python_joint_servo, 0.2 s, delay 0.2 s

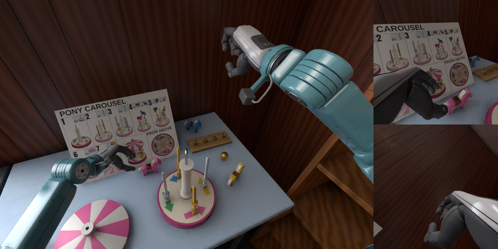R joints 38 57 -11 142 18 -72 50, 507 -286 475, 78 0 -62, 62 0 78, 14, tips 17 26 106, 17 68 108, 6 44 74. L joints 40 11 -36 73 41 -48 33, 585 14 97, -6 -60 -80, -100 9 0, 42, tips 15 -18 124, 21 -75 126, 4 -76 125. Torso joints 335. Base. Head -22 41. Camera 137 -31 638, 70 -28 -66, -37 -93 0
right.servo_j([0.669, 0.999, -0.194, 2.483, 0.318, -1.248, 0.876])
right.gripper.move(0.014)
right.move_thumb(0.017, 0.026, 0.106)
right.move_index(0.017, 0.068, 0.108)
right.move_middle(0.006, 0.044, 0.074)
left.servo_j([0.697, 0.189, -0.626, 1.280, 0.722, -0.835, 0.576])
left.gripper.move(0.042)
left.move_thumb(0.015, -0.018, 0.124)
left.move_index(0.021, -0.075, 0.126)
left.move_middle(0.004, -0.076, 0.125)
torso.move(0.335)
base.move(0.000, 0.000, 0.000)
head.move(-0.382, 0.722)

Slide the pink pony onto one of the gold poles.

right.servo_j([0.670, 0.998, -0.196, 2.482, 0.320, -1.251, 0.876])
right.move_thumb(0.018, 0.026, 0.106)
right.move_index(0.017, 0.067, 0.108)
right.move_middle(0.006, 0.044, 0.073)
left.servo_j([0.692, 0.152, -0.639, 1.224, 0.703, -0.791, 0.566])
left.move_index(0.021, -0.075, 0.125)
